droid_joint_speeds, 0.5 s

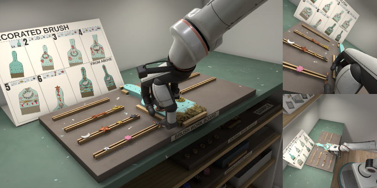R joints 33 -12 138 -20 19 13, 443 -247 842, -1 -3 -100, 79 -61 1, 30, tips 23 31 157, 23 103 159, 9 62 106, -14 57 94, -30 56 85. Torso joints 369. Base. Camera 183 320 1205, 44 -80 -41, -89 -46 -4

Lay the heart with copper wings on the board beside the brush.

[0.06, 0.16, -0.20, 0.38, 0.30, -0.59, 0.78, 0.000, 0.000, 0.000, 0.000, 0.000, 0.000, 0.000, 0.000, 0.000, 0.000, 0.000, 0.000, 0.000, 0.000, 0.000, 0.000, 0.000, 0.000, 0.000]
